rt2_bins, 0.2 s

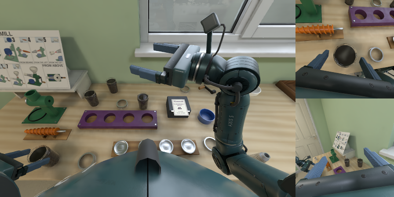R 399 1 417, 51 86 -7, 86 -50 10, 110. L 241 435 93, 56 -18 -81, -31 -95 -1, 92. Base. Head 0 47. Camera 109 0 564, 68 0 -73, 0 -100 0

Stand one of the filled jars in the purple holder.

0 128 128 128 128 128 128 0 135 126 119 128 128 128 42 128 128 128 128 128
